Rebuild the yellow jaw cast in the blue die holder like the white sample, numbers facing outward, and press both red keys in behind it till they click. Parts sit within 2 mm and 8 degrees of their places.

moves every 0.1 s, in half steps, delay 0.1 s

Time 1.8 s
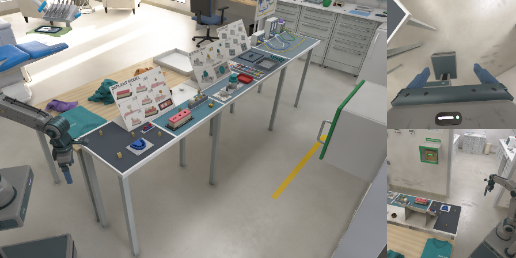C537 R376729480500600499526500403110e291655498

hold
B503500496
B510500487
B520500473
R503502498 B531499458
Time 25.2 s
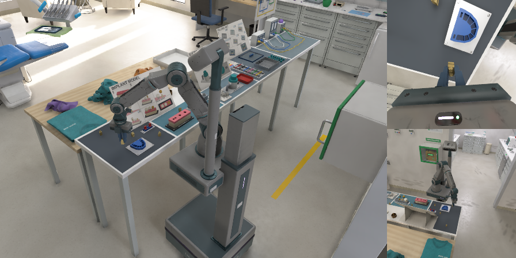C537 R407769580500600500598500481014e482665582

R536500534500402500500
R536504534500402500500
R534510535502402499500
R534518535502404499500
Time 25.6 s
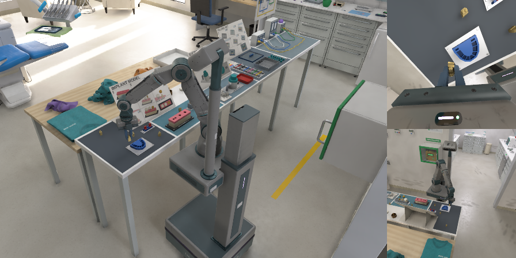C537 R413769587500600499588501548014e487662588

R529532528502414499500
R523550523500434500500
R514554512500460500500
R505546507
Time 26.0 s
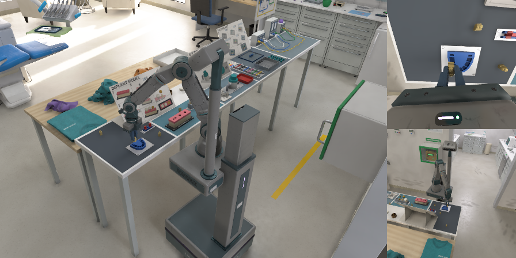C537 R419777593500600500550500586014e488661593

R501526502500496500500
hold
hold
R502500499
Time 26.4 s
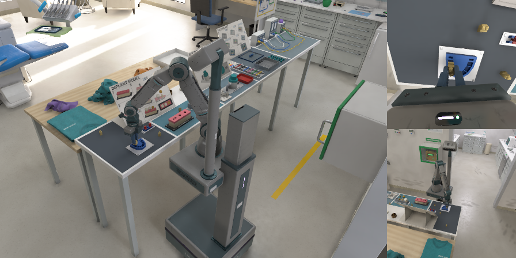C537 R419782593500600500547500588014e484663594

hold
hold
R499502498
R499504498
R499508498
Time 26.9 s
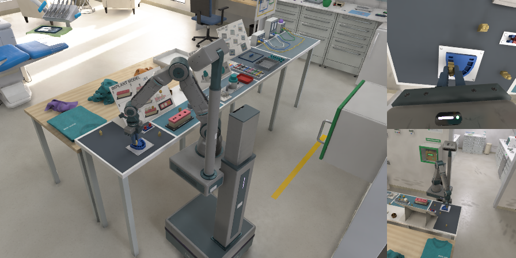C537 R419782593500600500547500588014e484663594

R500510500
R498512501
R498512501
R498510501
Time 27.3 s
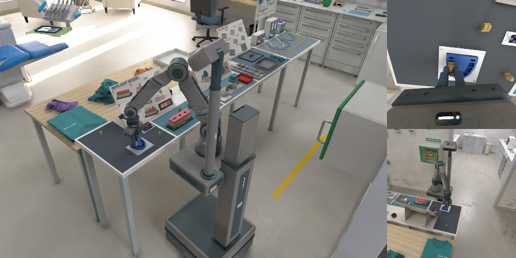C537 R419784593500600500547500588014e482664594

R500506500
R500504500
R500506500
R500508500
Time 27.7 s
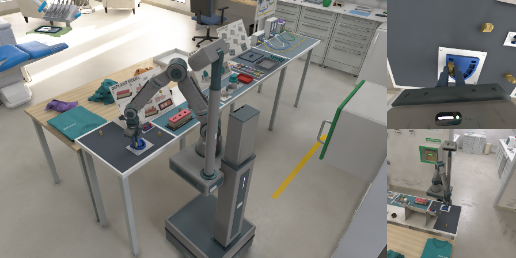C537 R419786593500600500547500588014e481665594

R500510500
R500510500
R500508500
hold
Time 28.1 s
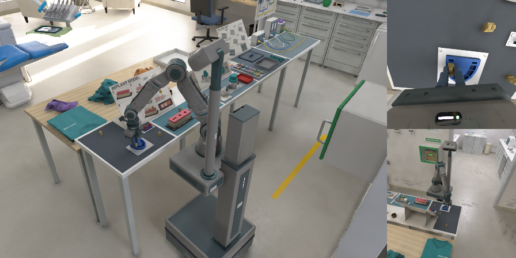C537 R419788593500600500547500588014e480665594

hold
R500500500
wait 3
R500500500500500500514
hold
hold
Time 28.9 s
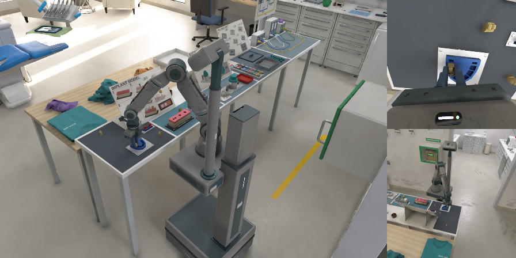C537 R419788593500600500547500588028e480665594

hold
R500494500
R500474500
R499452506500492500500
R497436519500474500500
